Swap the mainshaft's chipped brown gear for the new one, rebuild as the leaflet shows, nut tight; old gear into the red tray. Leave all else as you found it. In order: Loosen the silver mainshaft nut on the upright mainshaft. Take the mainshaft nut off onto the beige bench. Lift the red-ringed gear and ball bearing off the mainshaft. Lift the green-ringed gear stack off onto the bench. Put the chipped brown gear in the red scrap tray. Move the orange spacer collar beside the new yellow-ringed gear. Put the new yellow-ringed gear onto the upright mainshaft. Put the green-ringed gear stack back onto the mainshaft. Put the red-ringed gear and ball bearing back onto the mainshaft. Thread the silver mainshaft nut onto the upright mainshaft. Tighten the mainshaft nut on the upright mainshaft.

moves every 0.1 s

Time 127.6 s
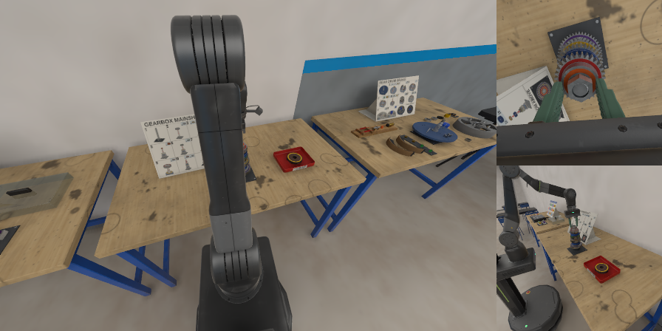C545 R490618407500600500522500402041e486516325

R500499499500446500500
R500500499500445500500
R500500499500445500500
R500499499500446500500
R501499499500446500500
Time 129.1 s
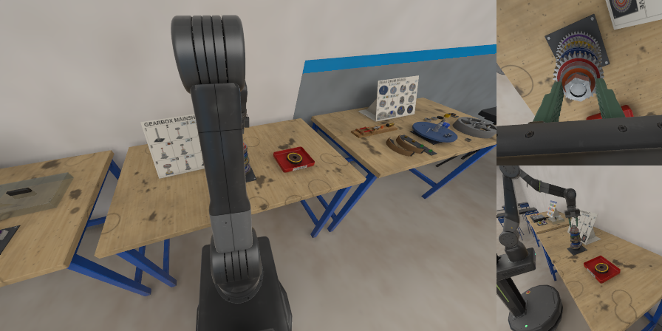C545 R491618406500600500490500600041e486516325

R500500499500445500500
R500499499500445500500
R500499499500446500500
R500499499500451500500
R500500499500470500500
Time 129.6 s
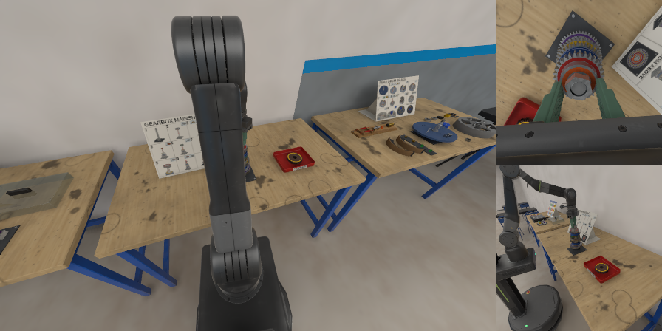C545 R490618407500600500412500547041e486516325

hold
hold
R500499499501500500460
hold
R500499498500500500500
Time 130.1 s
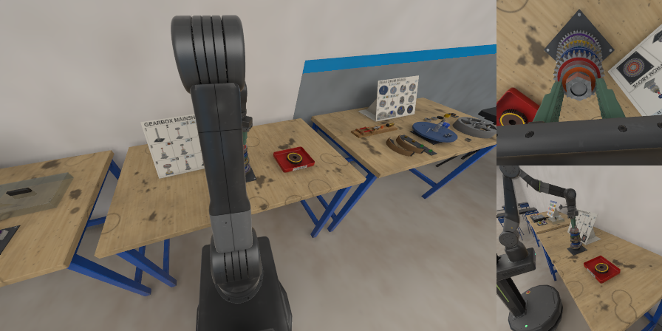C545 R490618407500600500408500539041e486516325

hold
R500499499
hold
R500499499500505500500
R500499499500525500500
R500499499500544500500
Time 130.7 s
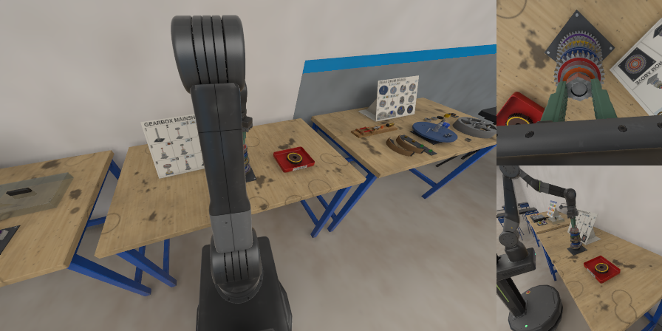C545 R490618406500600500415500552029e486516325

R500499499500553500500
R500499499500554500500
R500499500500554500500
R500499500500555500500
R499499500500555500500
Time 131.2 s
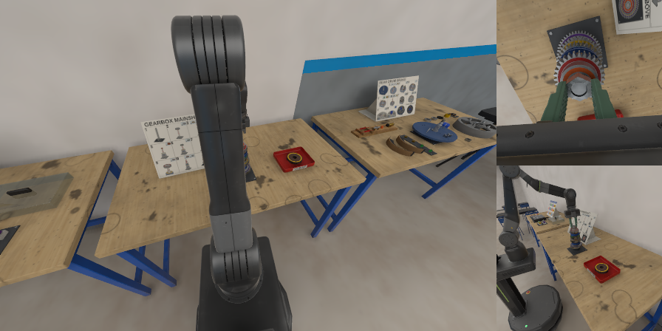C545 R491618406500600500497500600029e486516325

R499499500500554500500
R499499500501554500500
R499499501501555500500
R500499501500555500500
R500499501501555500500
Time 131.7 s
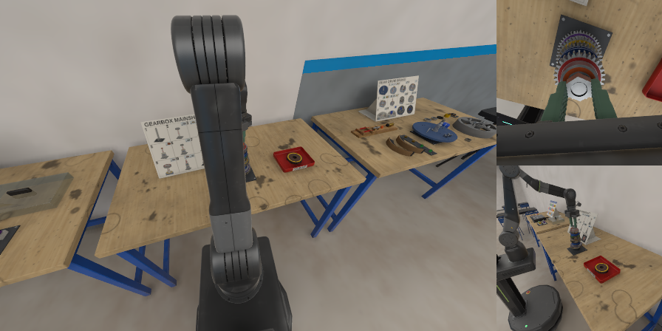C545 R491618406500600500583500556029e486516325

R500499501501554500500
R500499501500554500500
R500499502500555500500
R500499502501555500500
R501499502501554499500
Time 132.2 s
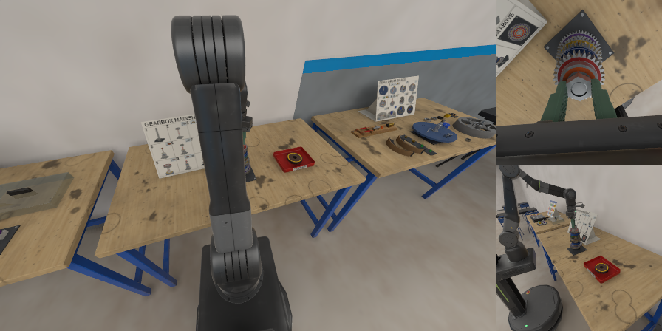C545 R490618406500600500591500460029e486516325

R501499501500554500500
R501499501500555500500
R501499501500555499500
R502499501500555499500
R502499501500554499500
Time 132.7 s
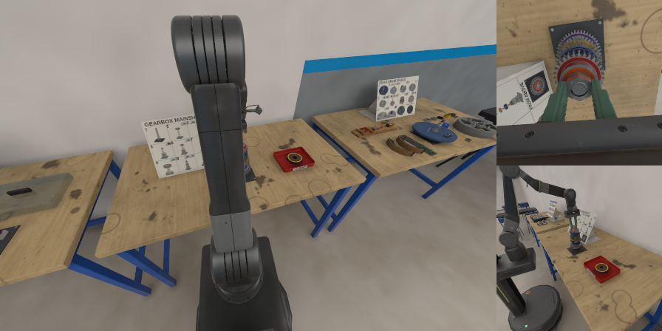C545 R490618406500600500515500401029e486516325

R502499501500554499500
R502499500500555499500
R502499500500555499500
R502499500500549500500
R502499500500530500500
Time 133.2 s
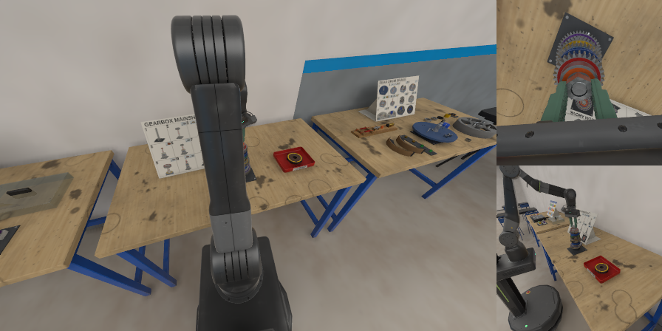C545 R490618406500600500426500432029e486516325

R502499499500511499500
hold
hold
R501499499500499500514
R501499499500499500512
hold
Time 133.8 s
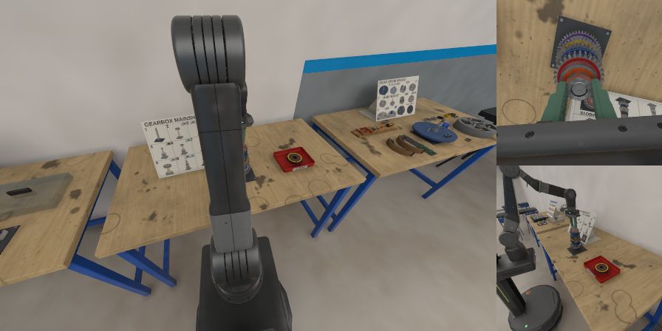C545 R490618406500600500420500440035e486516325

hold
R501500499500495500500
R500500499500476500500
R500499499500456500500
R500499499500447500500
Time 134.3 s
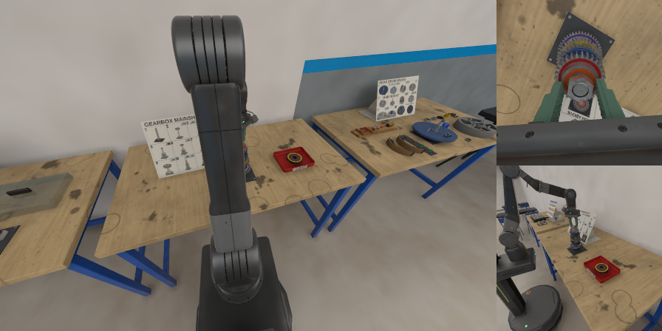C545 R490618406500600500445500417041e486516325

R500499499500445500500
R500499499500445500500
R500499499500446500500
R500500499500446500500
R500500499500445500500
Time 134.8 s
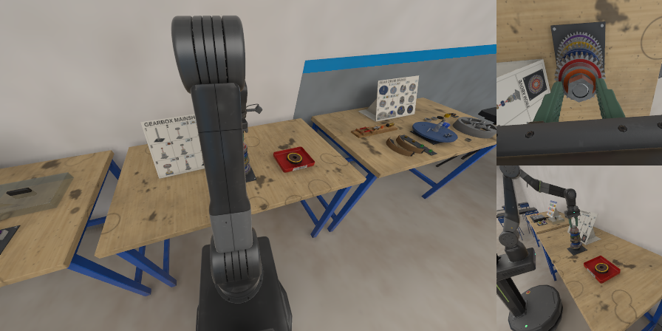C545 R490618407500600500541500409041e486516325

R500499499500445500500
R500499499500446500500
R500499499500446500500
R500499498500446500500
R500499498500445500500
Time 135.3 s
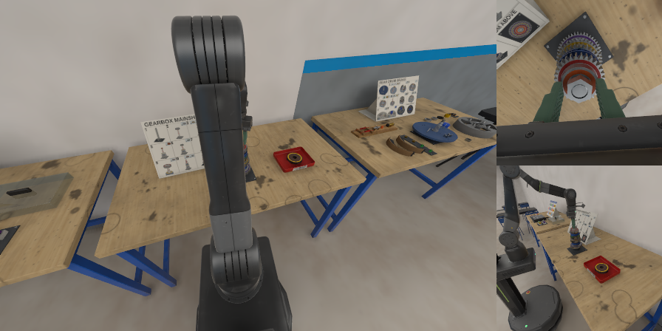C545 R490618406500600500599500485041e486516325

R500500499500445500500
R500500499500446500500
R501499499500446500500
R501499499500445500500
R500499499500445500500
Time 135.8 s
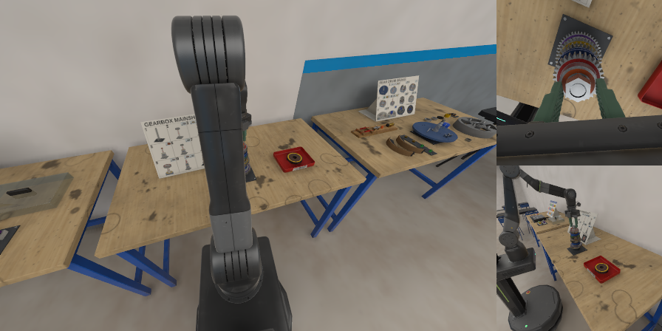C545 R491618407500600500565500576041e486516325

R500500499500446500500
R500499499500446500500
R500499499500446500500
R500499499501445500500
R500499499501445500500
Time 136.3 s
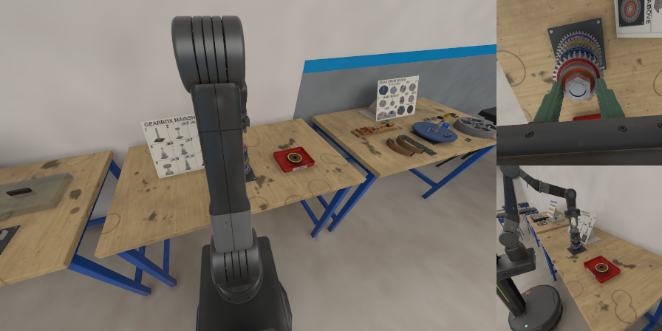C545 R491618407500600500470500596041e486516325

R500499499500446500500
R500500499500446500500
R500500499500451500500
R500499499500470500500
R500499499500489500500
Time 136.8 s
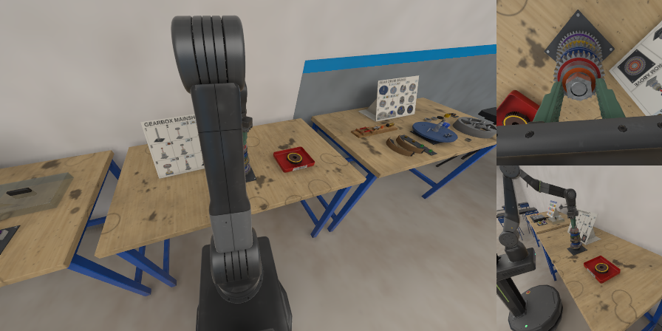C545 R490618407500600500408500540041e486516325

hold
R500499499500500500460
R500499499
hold
hold
hold
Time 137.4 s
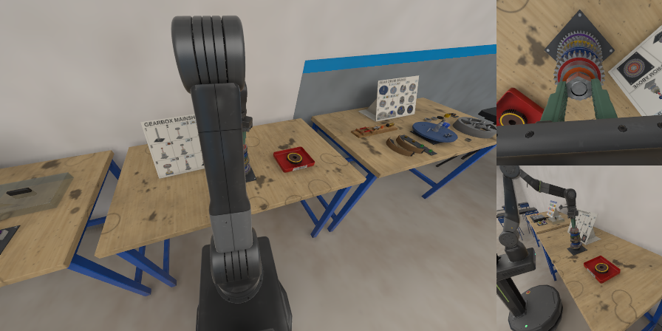C545 R490618407500600500408500539029e486516325

hold
R500500499500505500500
R500500499500525500500
R500500499500545500500
R500500499500553500500
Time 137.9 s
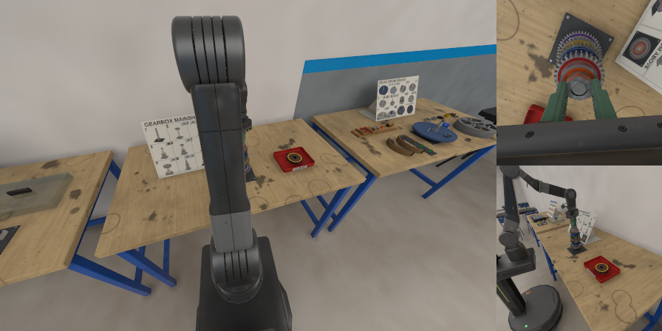C545 R491618407500600500433500574029e486516325

R499500499501554500500
R499500499501554500500
R499500500500555500500
R499500500500555500500
R499500500501554500500
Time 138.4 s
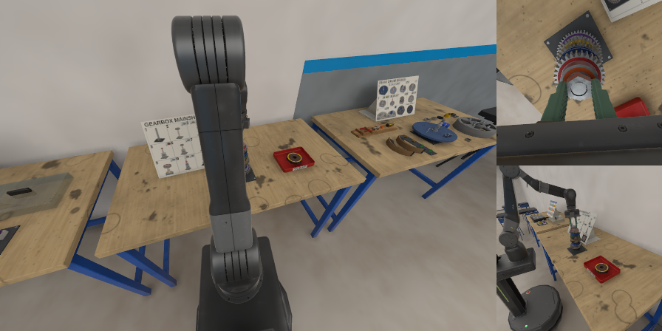C545 R491618406500600500527500596029e486516325

R499500501501554500500
R499500501500555500500
R499500501500555500500
R499500502501554500500
R500500502501554500500
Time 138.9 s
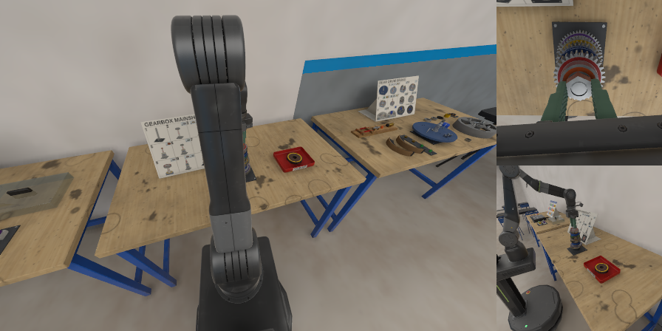C545 R490618406500600500596500529029e486516325

R500500502500555500500
R500500502500555500500
R500500502501555499500
R501500502501554499500
R501500502500554500500
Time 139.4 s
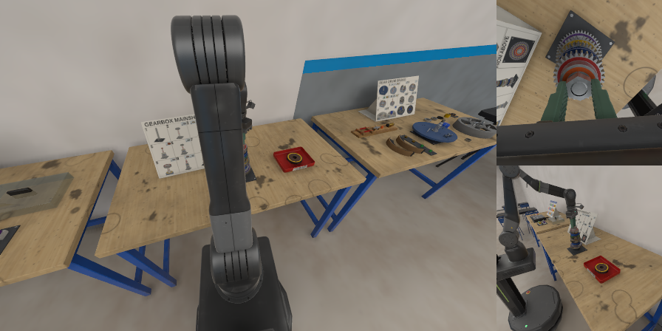C545 R490618406500600500576500435029e486516325

R502500502500555499500
R502500502500555499500
R502500501500554499500
R502500501500554499500
R502500501500555499500
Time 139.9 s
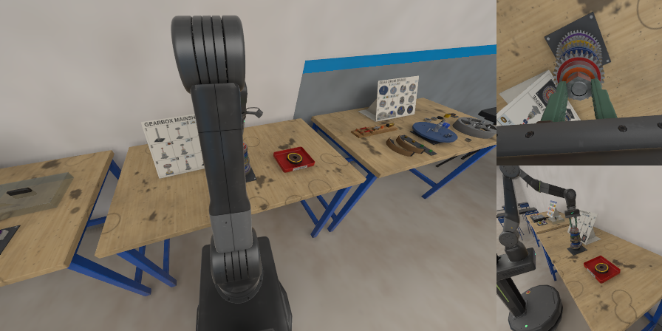C545 R490618406500600500485500401029e486516325

R502500500500555499500
R502500500500555499500
R502500500500549499500
R502500499500530499500
hold
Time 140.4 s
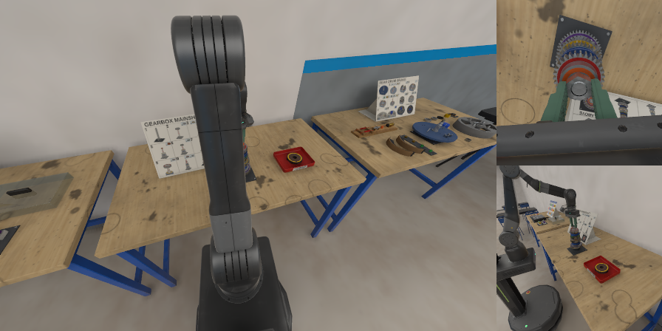C545 R490619407500600500420500440029e486516325

hold
R502500499500500500515
R502500499500500500512
hold
hold
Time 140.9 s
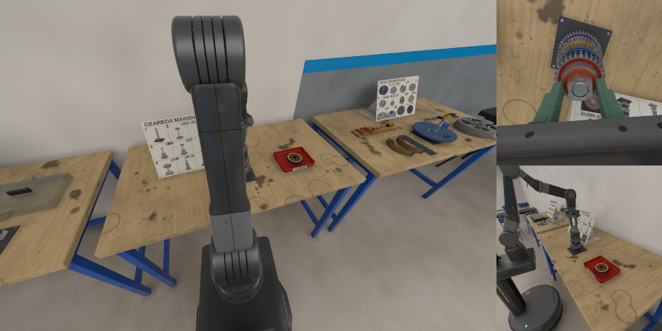C545 R491619406500600500420500440041e486516325

hold
R500499499500486499500
R500499499500466500500
R500499499500453500500
R500499499500449500500
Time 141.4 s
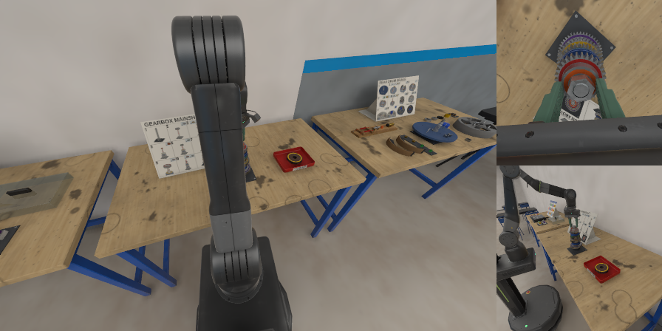C545 R491619407500600500460500409041e486516325

R500499499500448500500
R500499499500448500500
R500499499500449500500
R500499499500449500500
R500500499500449500500
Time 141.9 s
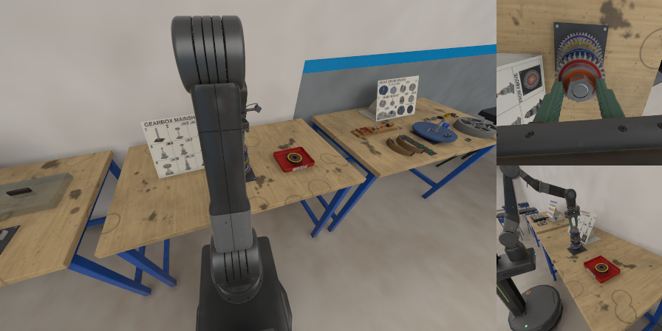C545 R491618407500600500551500414041e486516325

R500500499500448500500
R500499499500448500500
R500499499500449500500
R500499499500449500500
R500500499500448500500
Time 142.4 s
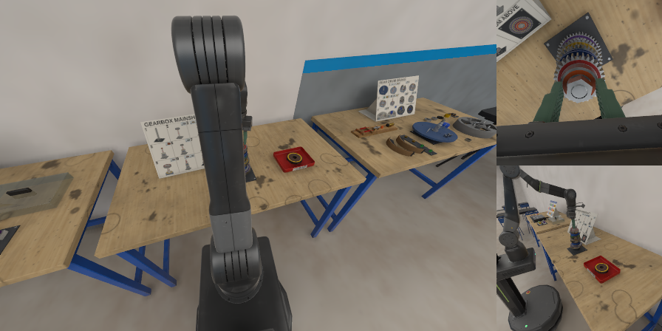C545 R490619407500600500600500492041e486516325

R500499499500448500500
R500499498500449500500
R500499498500449500500
R500500499500449500500
R500500499500448500500
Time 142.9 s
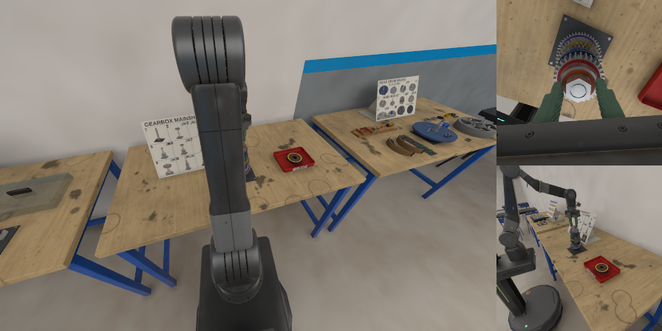C545 R490619407500600500565500576041e486516325

R500499499500448500500
R500499499500449500500
R500499499501449500500
R500500499501462500500
R501499499500482500500
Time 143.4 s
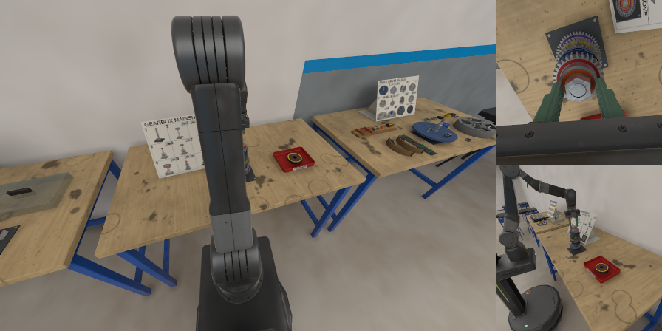C545 R490619407500600500489500599041e486516325

hold
R500499499500500500460
hold
hold
hold
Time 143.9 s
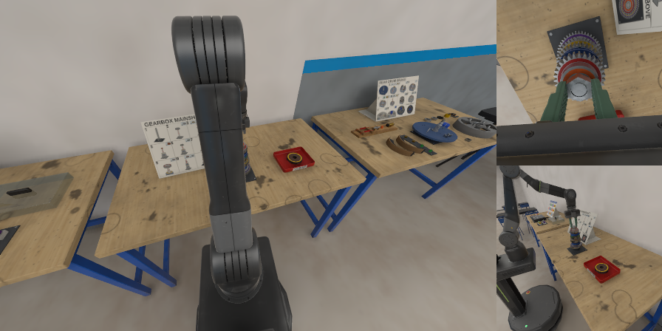C545 R491619406500600499488501599029e486516325

hold
R500500500501514500500
R500500500501537500500
R500500500501552500500
R500500500501555500500
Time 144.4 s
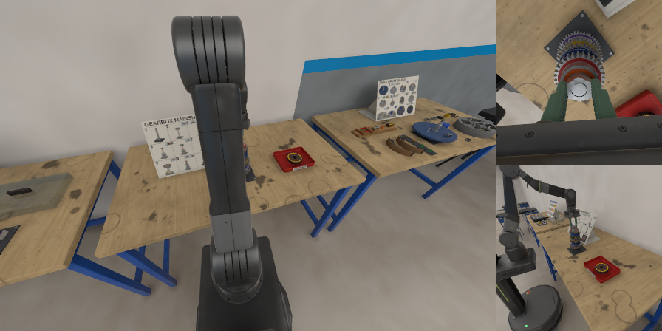C545 R490619406500600500541500591029e486516325

R500500501501556500500
R500500501500556499500
R500500501500556499500
R500500501501556499500
R500500501501556500500
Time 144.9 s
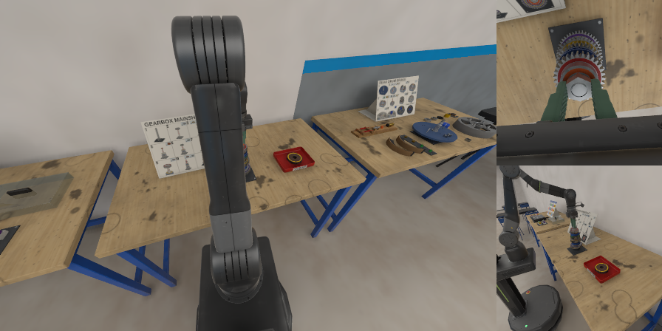C545 R490619406500600500599500512029e486516325

R500500501501556500500
R501500501501556499500
R501500501500556499500
R501500501500557499500
R501500501500557499500
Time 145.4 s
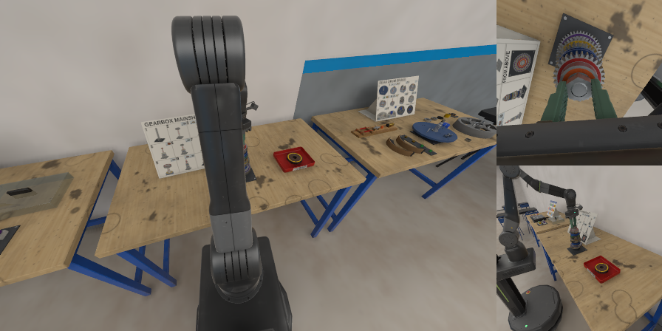C545 R490619406500600500561500421029e486516325

R501500501500556499500
R501500501500556499500
R501500501500556499500
R501500500500556499500
R501500500500556499500
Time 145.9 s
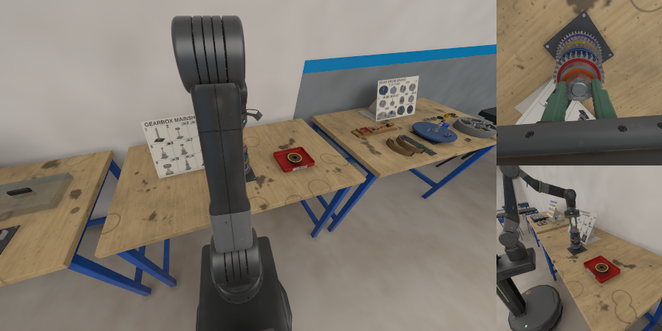C545 R490619406500600500464500407029e486516325

R501500500500556499500
R501500500500545499500
R501500500500527500500
R501500500500516500500
R501500500500513500500
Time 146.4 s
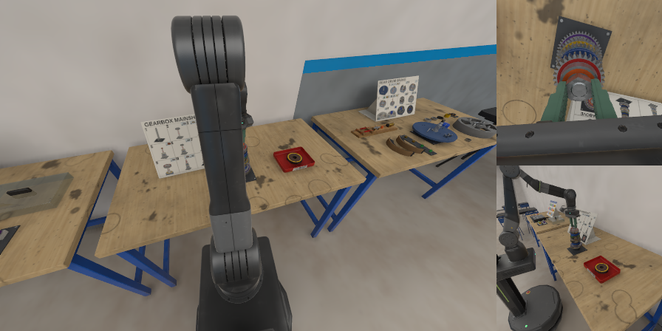C545 R490619406500600500419500441029e486516325

R501499500500512500500
R501499500500514500500
R501499500500512500500
hold
hold
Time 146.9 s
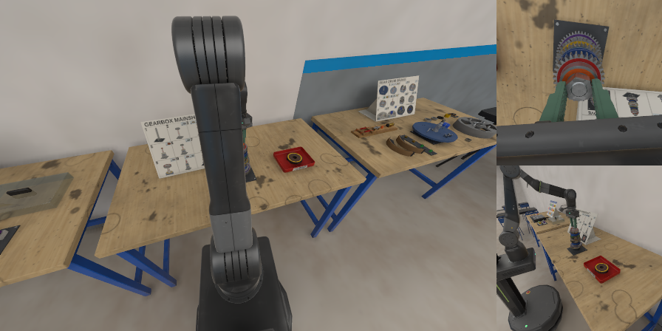C545 R490619406500600500412500452031e486516325

R501500499501503499529
hold
hold
R501499499500502500500
hold
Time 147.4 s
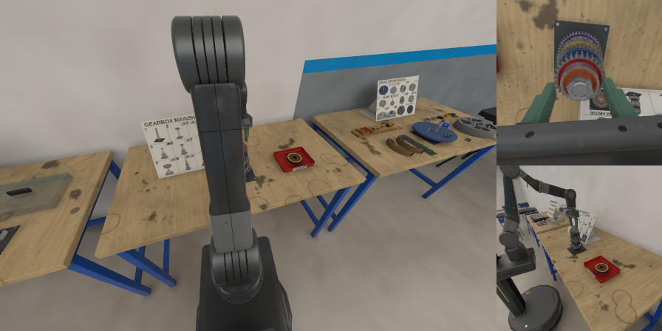C545 R491619406500600500411500454060e486516325

R500494499
R500487499
R500476497
R500465493
R500460485
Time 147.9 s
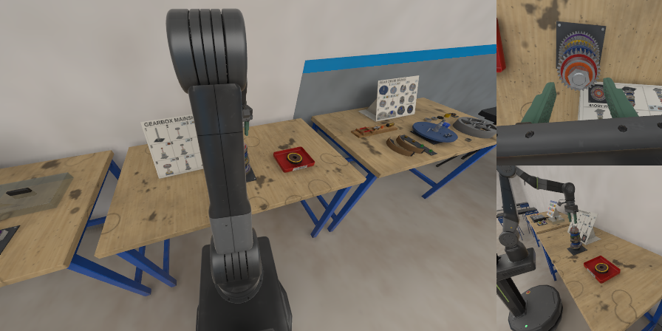C545 R490607405500600500411500454060e486514320

R500460477
R501465472
R501470469
R500477472
R500484479
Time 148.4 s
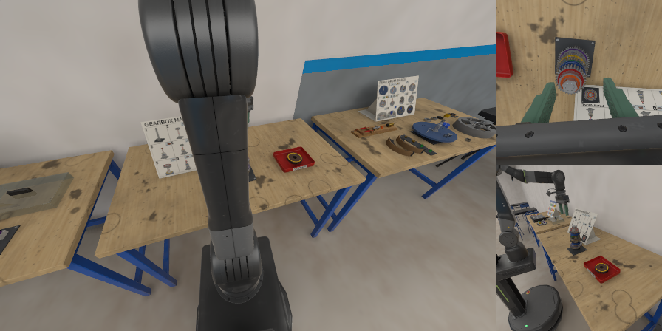C545 R491591391500600501411500454060e489510302

R500492488
hold
hold
R500500500
hold
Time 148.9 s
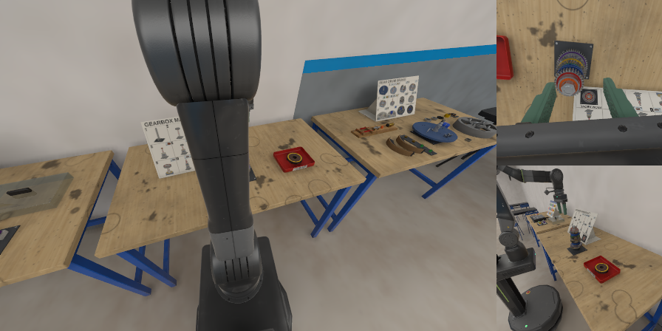C545 R491590389500600500411500454060e489509299

hold
hold
hold
hold
hold
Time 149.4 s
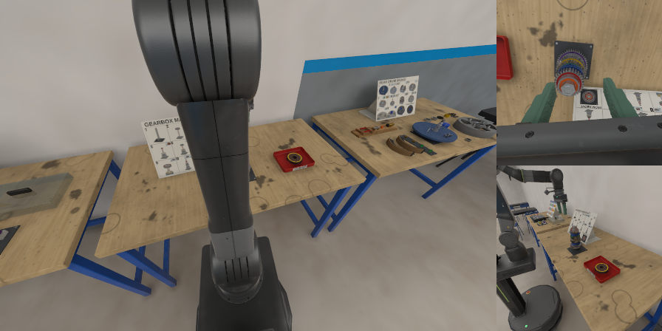C545 R491590389500600500411500454060e489509299

hold
hold
hold
hold
hold
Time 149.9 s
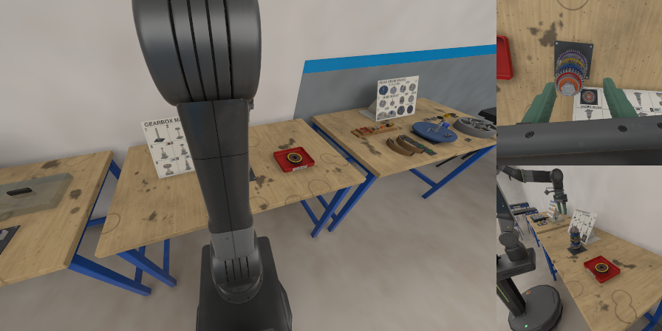C545 R491590389500600500411500454060e489509299

done
